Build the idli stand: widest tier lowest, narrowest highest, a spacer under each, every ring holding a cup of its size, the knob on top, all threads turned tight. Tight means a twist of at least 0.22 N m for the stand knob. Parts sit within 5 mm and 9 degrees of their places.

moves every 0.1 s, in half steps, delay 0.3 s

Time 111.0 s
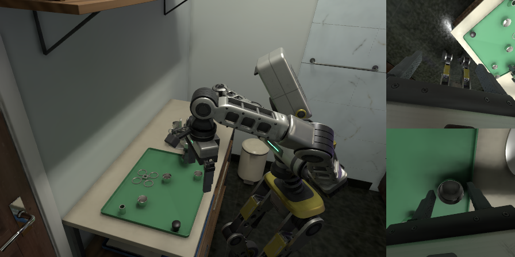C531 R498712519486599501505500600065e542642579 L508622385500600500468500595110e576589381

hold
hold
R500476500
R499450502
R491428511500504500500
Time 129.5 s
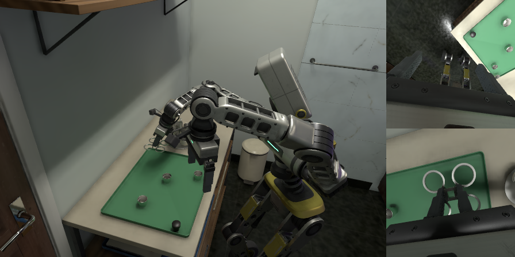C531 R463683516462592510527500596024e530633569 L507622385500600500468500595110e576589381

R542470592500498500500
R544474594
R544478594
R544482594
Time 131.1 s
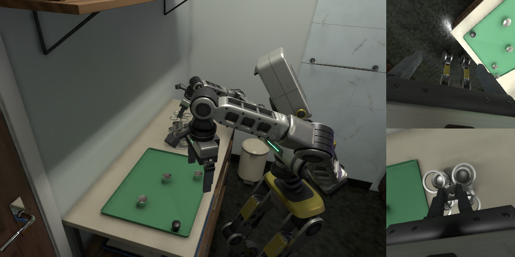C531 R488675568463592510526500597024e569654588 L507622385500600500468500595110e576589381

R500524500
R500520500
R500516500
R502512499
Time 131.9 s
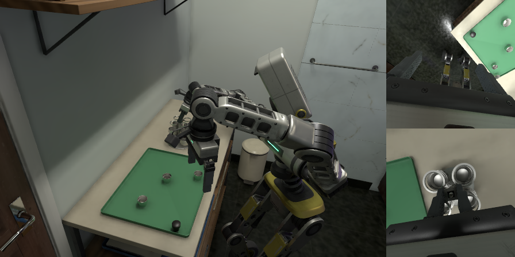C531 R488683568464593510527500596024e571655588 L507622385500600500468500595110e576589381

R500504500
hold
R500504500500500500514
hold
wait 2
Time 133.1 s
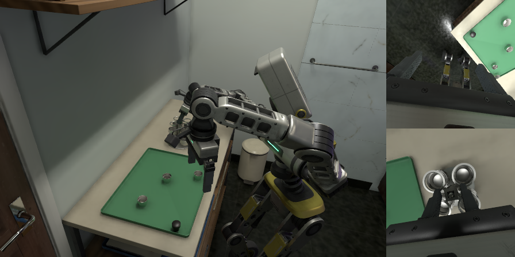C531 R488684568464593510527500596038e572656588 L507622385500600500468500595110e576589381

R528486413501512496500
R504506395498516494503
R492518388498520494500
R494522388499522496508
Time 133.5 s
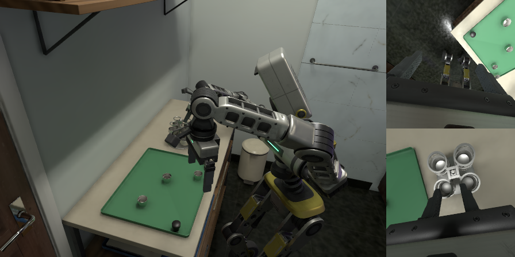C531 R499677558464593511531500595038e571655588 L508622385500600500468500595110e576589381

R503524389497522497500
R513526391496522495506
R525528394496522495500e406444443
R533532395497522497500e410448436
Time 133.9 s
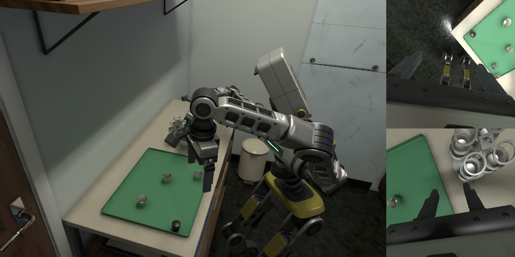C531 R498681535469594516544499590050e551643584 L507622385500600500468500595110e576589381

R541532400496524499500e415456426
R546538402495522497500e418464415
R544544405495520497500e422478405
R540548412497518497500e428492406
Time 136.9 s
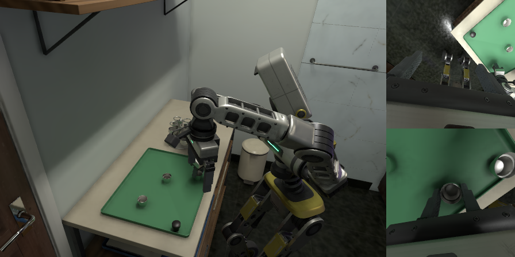C531 R513708489481596520571500570041e514634547 L507622385500600500468500595110e576589381

R452438565500488500500e554496576
R445444573500486500500e558506573
R446448575501484502500e557512563
R447452577501482502500e557514557
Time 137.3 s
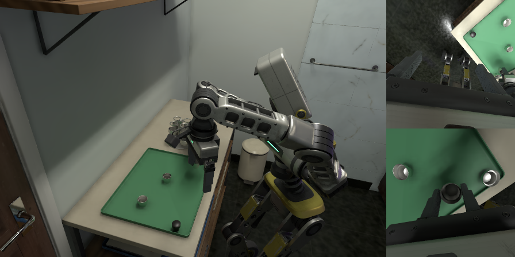C531 R507693497480596518567500574041e523629561 L508622385500600500468500595110e576589381

R447454579501482502500
R448456581502482499500
R448456581502482499500
R450460582502480501500
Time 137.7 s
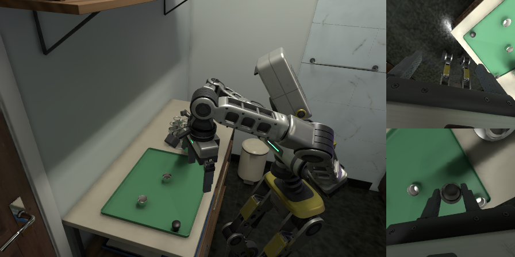C531 R496682513478596515558501582041e535633574 L508622385500600500468500595110e576589381

R453462586501480502500
R456464589500482500500
R457466591500482500500
R461470592502482501500
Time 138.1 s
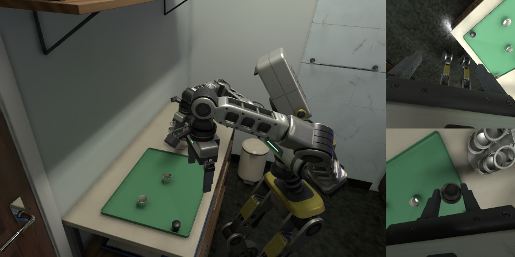C531 R485673531476596512546500589041e543637580 L507622385500600500468500595110e576589381

R466476594502482501500
R477484598501482502500
R490494600501482502500
R511512594502484501500
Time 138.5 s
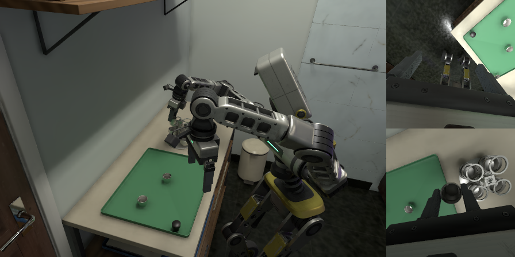C531 R476666551474596509534500594041e548639582 L507622385500600500468500595110e576589381

R533528582502486499500
R543534557500490500500
R540532531500492500500e544538511
R524520512e522526504
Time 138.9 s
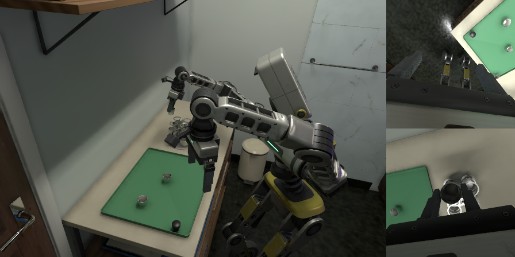C531 R476667571473596506522500597041e556645586 L507622385500600500468500595110e576589381

hold
hold
hold
R500514500
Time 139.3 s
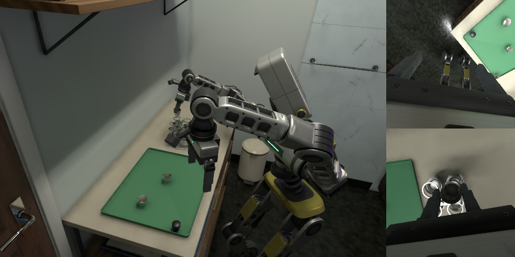C531 R483672577473596505518500598041e562651587 L508622385500600500468500595110e576589381

R498528501
R500540500
R499540498
R500534500
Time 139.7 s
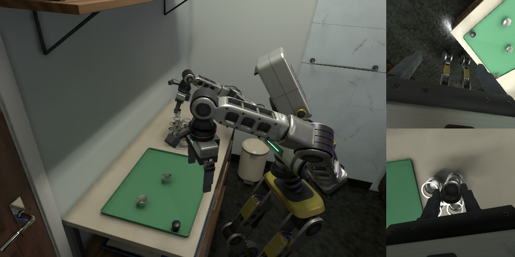C531 R483674577473596505518500598041e563651587 L508622385500600500468500595110e576589381

R500522500
R500512500
R500506500500500500510
hold
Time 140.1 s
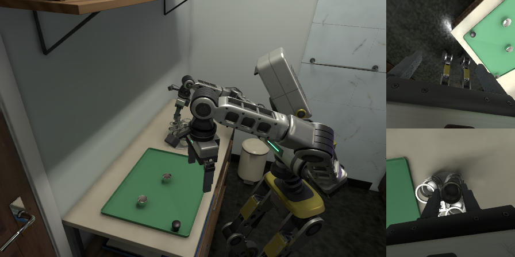C531 R483682577473596505518500598041e565652588 L507622385500600500468500595110e576589381

hold
hold
hold
hold
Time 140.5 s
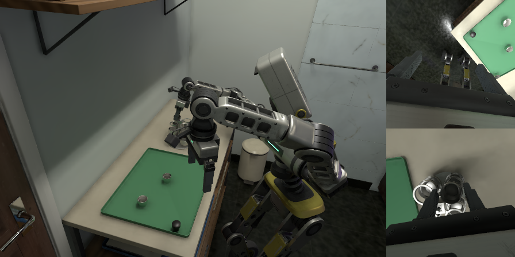C531 R483683577473596505518500598051e565652588 L508622385500600500468500595110e576589381

R500474500
R501448498500498500500
R505432488501490502500
R513432478501480502500
R524454460501470504500
R533484445499464504500e515518502
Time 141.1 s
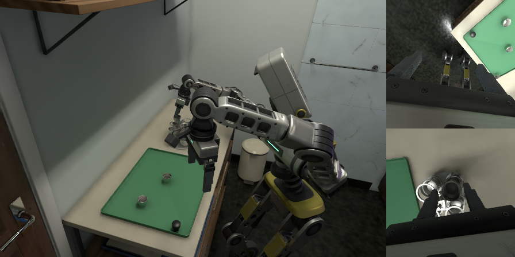C531 R483676577473596504516500599051e563651587 L507622385500600500468500595110e576589381

R536504442499464504500e519528501
R535512445499464504500
R533516447499462504500
R532520450497462505500
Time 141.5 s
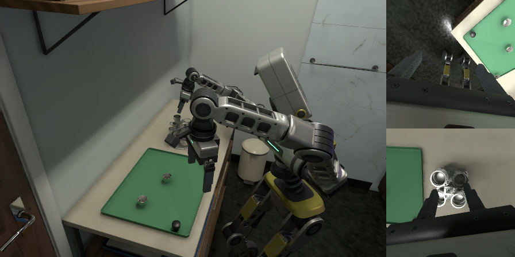C531 R488668568469595498494500600051e565653588 L508622385500600500468500595110e576589381

R532520452497462505500
R530520452497464505503
R528520453497464505500
R529522455497462505500e520526497
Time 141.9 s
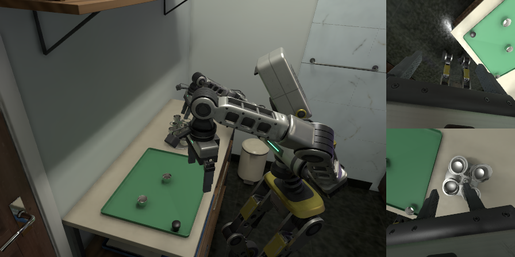C531 R495672557467594489467500594051e571658588 L507622385500600500468500595110e576589381

R530522457497462503500
R529522455495464504500
R529524455495464504500
R530524457495462504503
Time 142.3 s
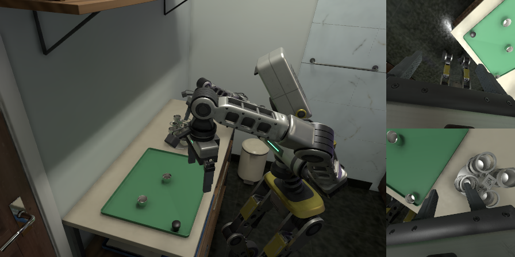C531 R502676547468592478442499582054e575662587 L508622385500600500468500595110e576588381

R530524457497462503500e512516497
R530524457497464503500e509516495
R531526456494464502500e512514497
R531526456494462502500e508506498
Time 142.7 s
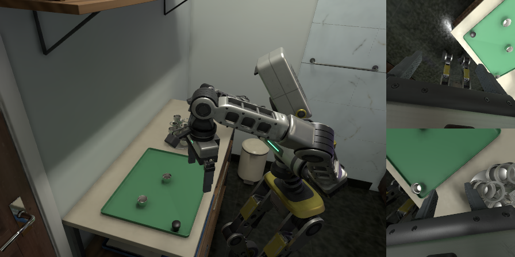C531 R508681537474591467422500563057e578665587 L508622385500600500468500595110e576589381

R531528456494462502500e506506498
R533530456494464502500e506504498
R535532455494464502500e503506497
R535532453494462502500
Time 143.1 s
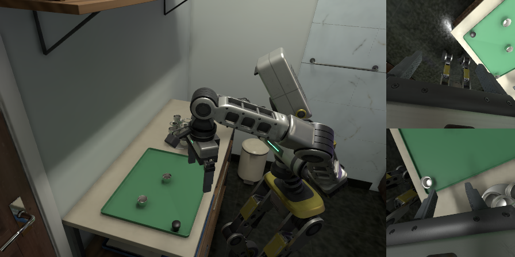C531 R515687528482589458408500539057e580667586 L508622385500600500468500595110e576589381

R534536451494464502500
R535538453496466499500
R529536463496472499500
R522530473496478501500e491480505
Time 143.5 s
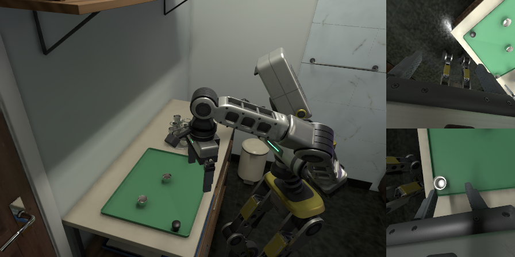C531 R522694518494587451401500512057e580667586 L508622385500600500468500595110e576589381

R511516487498488501500e493478506
R503506497e497490503
hold
hold
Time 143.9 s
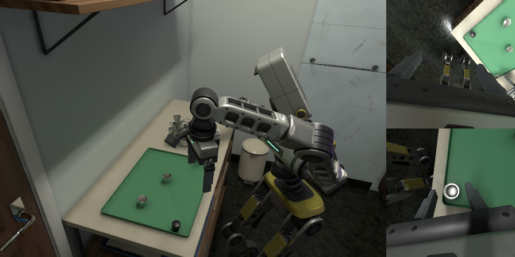C531 R528701510504586449400500493057e578663587 L507622385500600500468500595110e576589381

R500514500e501488502
R502532499e504478505
R502540501e502474506
R501536502e497476505
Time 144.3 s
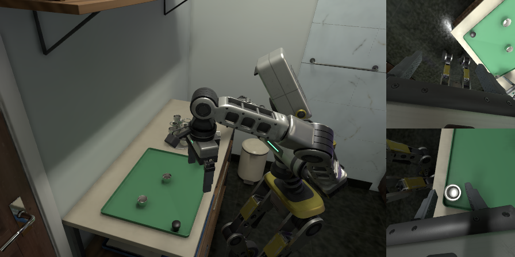C531 R528701510504586449400500493057e578662588 L508622385500600500468500595110e576589381

R500526500e495480504
R500518500e494484502
R500510500e497486503
Re496492501
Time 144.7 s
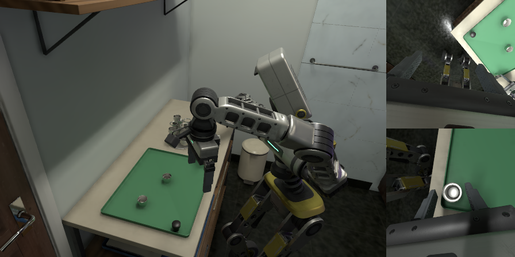C531 R528709510504586449400500493057e578657589 L508622385500600500468500595110e576589381

hold
hold
R500500500
R500500500500500500474
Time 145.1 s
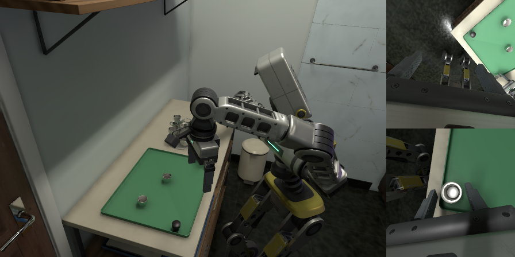C531 R528711510504586449400500493057e577655589 L508622385500600500468500595110e576589381

hold
hold
hold
hold
hold
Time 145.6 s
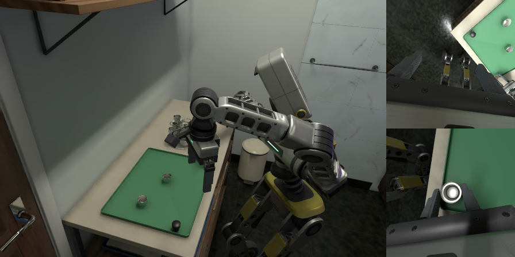C531 R528711510504586449400500493040e577655589 L507622385500600500468500595110e576589381

R500476500
R499450502500502500500
R492430515500508500500
R483420530500518500500
R474424549500528500500e532520495
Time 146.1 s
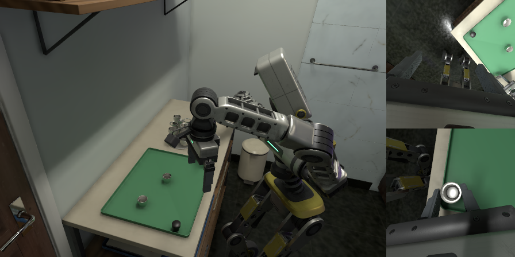C531 R528706510503586449400500494040e578656589 L507622385500600500468500595110e576589381

R468436563500534500500e534522495
R465446568500536500500e526516495
R465452568500536500500e520510497
R465458568500536500500e516508498
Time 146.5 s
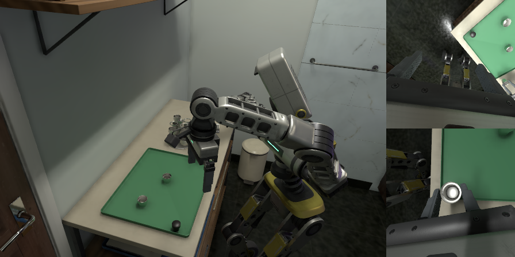C531 R523690520494586449401500512040e584659588 L508622385500600500468500595110e576588381

R467460567500536500500e508504498
R466462565500536500500e506500500
R466464565500536500500e500498500
R465468570502536499500e496496501
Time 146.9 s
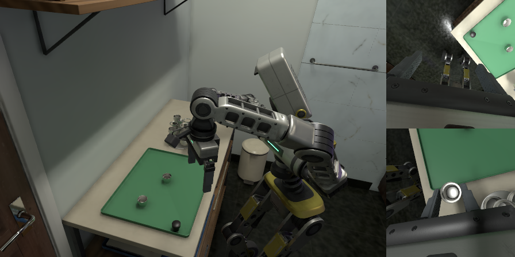C531 R515681535480586452407500538040e588661588 L508622385500600500468500595110e576589381

R464468572502536499500e492494502
R464468572500536500500e490490503
R463472577500536500500e490490503
R460478581500536500500e488490503
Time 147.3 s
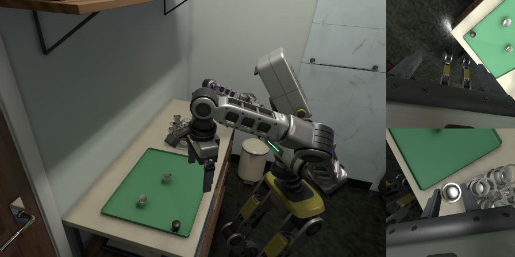C531 R508673549469586459421500561040e587660588 L507622385500600500468500595110e576589381

R461488583500534500500e488490503
R471506566502528501500e496496501
R481522543502520501500
R491520519
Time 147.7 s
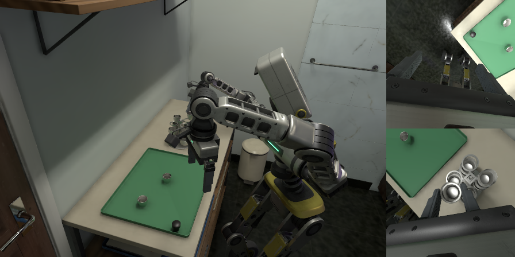C531 R500668566460586468439501579040e584658588 L508622385500600500468500595110e576589381

hold
hold
hold
R500500500
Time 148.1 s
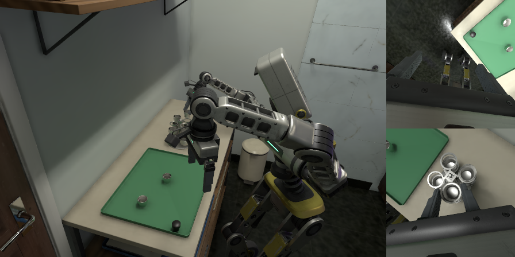C531 R497672572456586473447500585040e585658588 L507622385500600500468500595110e576589381

R500502500
R500514500
R502528499
R502536499
R502540501
R500534500
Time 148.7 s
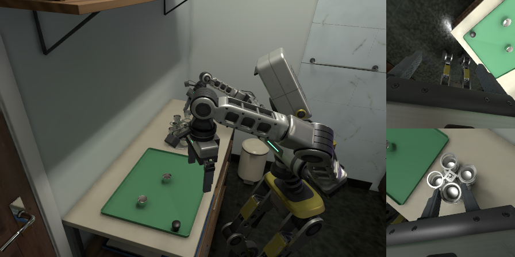C531 R497674572457586473446500584040e587658588 L507622385500600500468500595110e576589381

R500524500
R500512500
R500504500500500500514e499508498
hold
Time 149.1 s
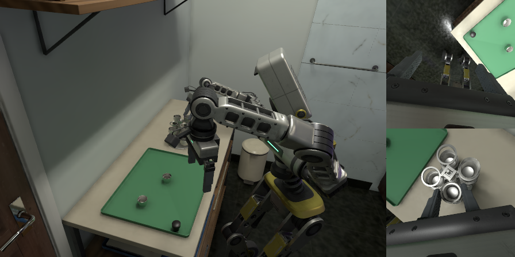C531 R498681572457586473446500584040e589659588 L507622385500600500468500595110e576589381

hold
hold
hold
hold
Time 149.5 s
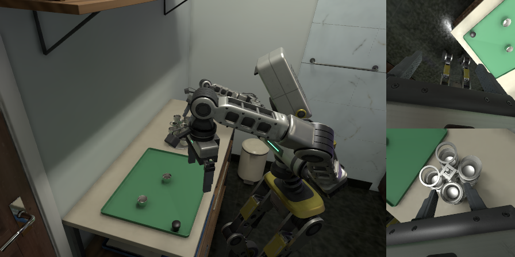C531 R498682572456586472446500584054e589660587 L507622385500600500468500595110e576588381

R500476500
R499452496
R491444474
R481452447
R472474423500502500500e455486504
R468496405
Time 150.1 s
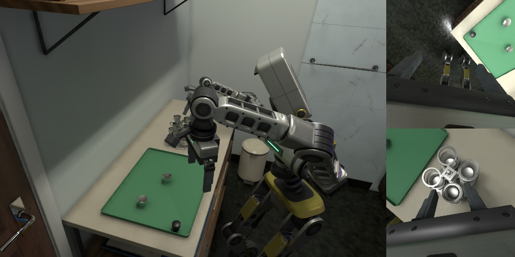C531 R497676571456586473447500585054e586658588 L508622385500600500468500595110e576588381

R466510397
R466516397
R466518399
R464520400498502501500
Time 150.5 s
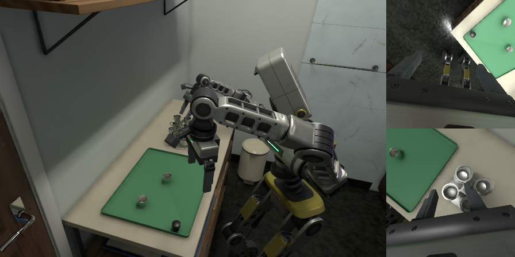C531 R491671554456586473447500585054e576654589 L508622385500600500468500595110e576589381

R466520399
R466522399
R466522399500500500500
R464522400500502500500
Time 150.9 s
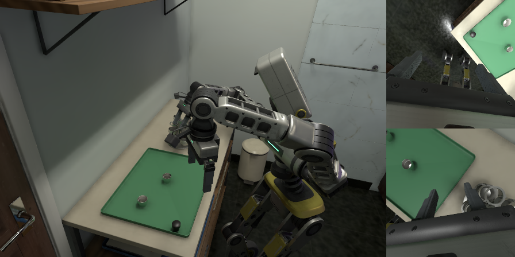C531 R484675532456586473448500585054e562647588 L508622385500600500468500595110e576589381

R465522402
R467524401e415472447
R467524401
R465524402501502502503
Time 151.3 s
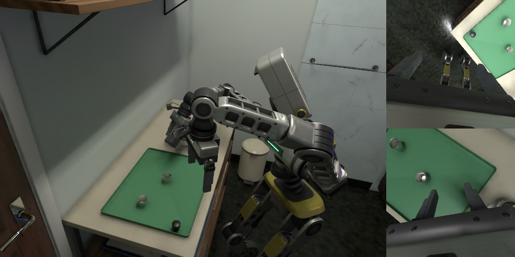C531 R476680511456586474449500586054e543641580 L507622385500600500468500595110e576589381

R467526401500502500500
R467526401
R467526401
R465528402e445496412
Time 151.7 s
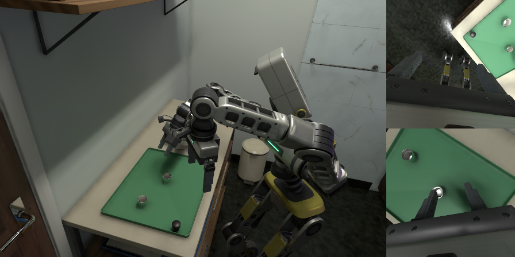C531 R469686490456586474450500586057e525637565 L508622385500600500468500595110e576588381

R465528402498502501500
R465526402
R468530405
R469532411501500502500
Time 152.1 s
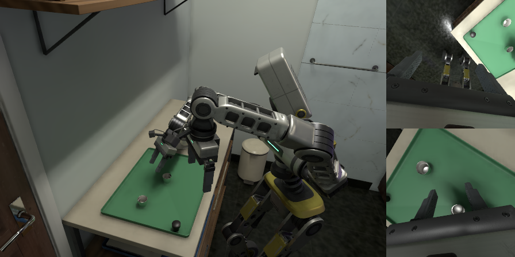C531 R461692468456586474450500586057e513637546 L508622385500600500468500595110e576589381

R474530428
R482524449
R489514476
R496504493
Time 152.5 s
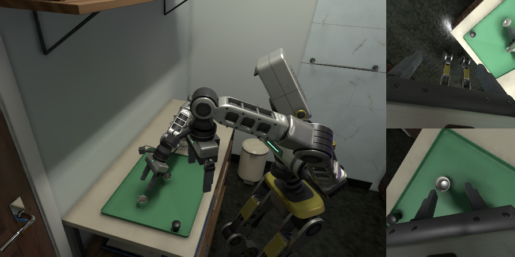C531 R455699448455586475451500587057e507640526 L507622385500600500468500595110e576589381

hold
hold
R501516502
R501532502500502500500
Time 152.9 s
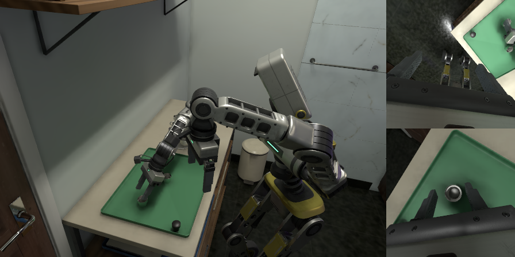C531 R453701443455586475451500587057e506642523 L508622385500600500468500595110e576589381

R501540502
R500536500
R501528502
R501516502
